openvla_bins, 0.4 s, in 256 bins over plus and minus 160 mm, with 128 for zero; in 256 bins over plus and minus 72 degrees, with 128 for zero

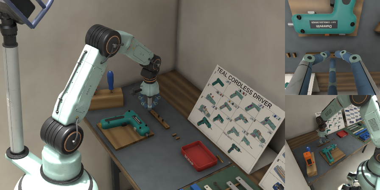R 33 54 1922, 0 80 60, -1 -60 80, 15, tips 0 -16 147, 14 7 147, -13 8 147. Base. Camera 1263, 0 -80 -59

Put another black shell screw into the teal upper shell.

165 138 134 128 128 128 28 128 128 128 128 128 128 128 128 128 128 128 128
